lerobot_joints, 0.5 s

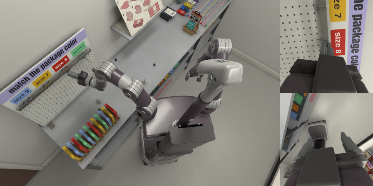R joints 8 23 24 122 0 11 -8, 345 -227 215, 0 0 -100, 0 -100 0, 94. L joints 54 36 26 105 11 -81 73, 363 666 401, 44 90 7, 19 -17 97, 4. Torso joints 811. Base. Camera -292 293 1435, 41 -7 -91, -11 -99 2
{"right_j1.pos": 7.9, "right_j2.pos": 22.9, "right_j3.pos": 23.8, "right_j4.pos": 122.4, "right_j5.pos": -0.1, "right_j6.pos": 10.9, "right_j7.pos": -7.8, "right_grip.pos": 100, "left_j1.pos": 53.6, "left_j2.pos": 35.6, "left_j3.pos": 26.2, "left_j4.pos": 105.3, "left_j5.pos": 10.6, "left_j6.pos": -81.5, "left_j7.pos": 73.2, "left_grip.pos": 4, "t1.pos": 811.4, "forward.pos": 0.0, "left.pos": 0.0, "turn_left.pos": 0.0}

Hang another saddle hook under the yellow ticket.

{"right_j1.pos": 8.0, "right_j2.pos": 22.9, "right_j3.pos": 23.8, "right_j4.pos": 122.4, "right_j5.pos": -0.1, "right_j6.pos": 10.9, "right_j7.pos": -7.8, "right_grip.pos": 100, "left_j1.pos": 53.9, "left_j2.pos": 34.2, "left_j3.pos": 27.3, "left_j4.pos": 107.3, "left_j5.pos": 10.2, "left_j6.pos": -83.2, "left_j7.pos": 73.6, "left_grip.pos": 38, "t1.pos": 811.4, "forward.pos": -0.1, "left.pos": -0.1, "turn_left.pos": 0.0}
